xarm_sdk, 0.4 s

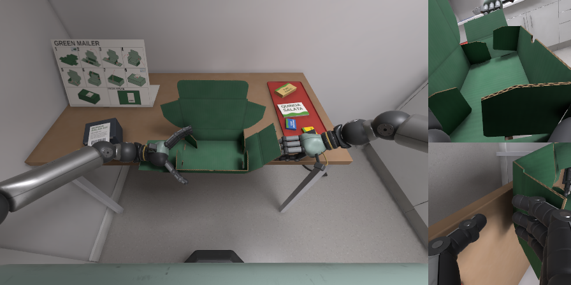R 489 -244 865, 10 75 -65, 2 65 76, 33, tips 0 -26 145, 23 24 147, 0 24 147, -23 28 148. L 491 86 863, -3 -100 -4, -92 4 -39, 126, tips 0 98 130, 23 -97 132, 0 -95 133, -23 -97 132. Base. Head 0 52. Camera 126 -2 1406, 61 0 -79, 0 -100 0
right.set_servo_cartesian([488.9, -244.3, 864.9, 130.7, 3.0, 174.9])
right.set_gripper_position(219)
right.move_thumb(0.0, -26.1, 144.9)
right.move_index(23.0, 24.3, 146.6)
right.move_middle(0.0, 24.1, 146.7)
right.move_ring(-23.0, 27.9, 147.7)
left.set_servo_cartesian([491.2, 85.5, 863.1, -96.4, -67.1, -175.6])
left.set_gripper_position(850)
left.move_thumb(0.0, 97.9, 129.7)
left.move_index(23.0, -96.8, 132.3)
left.move_middle(0.0, -95.3, 132.9)
left.move_ring(-23.0, -96.7, 132.1)
base.move(0.0, 0.0, 0.0)
head.move(-0.1, 52.1)

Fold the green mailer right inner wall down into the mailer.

right.set_servo_cartesian([491.1, -218.3, 889.2, 128.1, 3.2, 174.7])
right.set_gripper_position(230)
right.move_thumb(0.0, -27.0, 144.8)
right.move_index(23.0, 24.9, 146.5)
right.move_middle(0.0, 24.7, 146.7)
right.move_ring(-23.0, 28.0, 146.2)
left.set_servo_cartesian([491.2, 89.9, 850.1, -98.1, -72.6, -173.3])
left.move_thumb(0.0, 97.1, 129.5)
left.move_index(23.0, -96.7, 132.4)
left.move_middle(0.0, -96.5, 131.9)
left.move_ring(-23.0, -97.0, 131.5)
base.move(-0.2, -0.1, 0.0)
